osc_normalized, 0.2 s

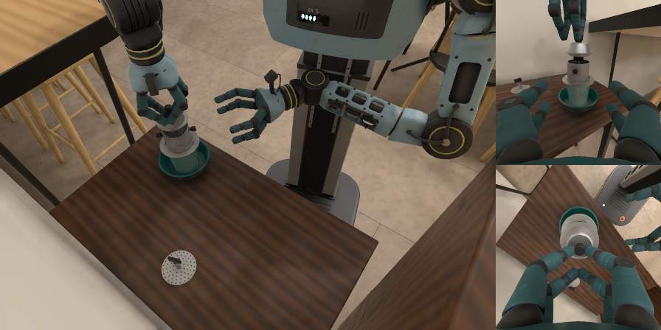R 375 -264 204, 0 0 -100, -52 85 -1, 10, tips 19 -11 131, 19 15 131, -19 6 128, -19 -6 128. L 272 -182 117, 68 -73 -7, -73 -69 1, 86, tips 19 51 131, 19 -51 131, -19 -51 131, -19 52 131. Base. Camera 748 77 654, -54 -25 -80, -36 93 -5

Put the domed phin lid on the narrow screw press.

[0.001, 0.000, -0.032, 0.000, 0.000, 0.000, 1.00, 0.000, 0.000, 0.000, 0.000, 0.000, 0.000, 0.000, 0.000, 0.000, 0.000, 0.000, 0.000, 0.000, 0.000, 0.000, 0.000, 0.000, 0.000, -0.56, 0.000, 0.000, 0.000, 0.000, 0.000, 0.000, 0.000, 0.000, 0.000, 0.000, 0.000, 0.000, 0.000, 0.000, 0.000]
